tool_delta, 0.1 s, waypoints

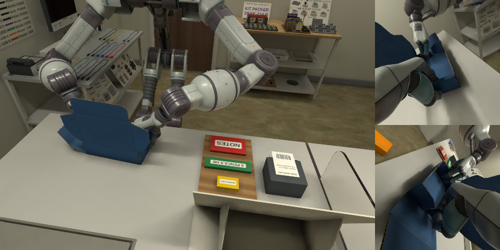R -363 643 721, -8 90 -44, 98 -1 -20, 0, tips 25 46 133, 28 64 135, 9 55 78. L -141 646 709, -1 100 -1, 100 1 -7, 5, tips 22 -45 151, 30 -68 152, 6 -73 153. Base. Camera 681, 2 61 79, 100 -3 0

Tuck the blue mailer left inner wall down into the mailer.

R500500501500500500501t503521488i504482487m500500500 L500498508500500500502t500501500i500499500m500499500 B500500500
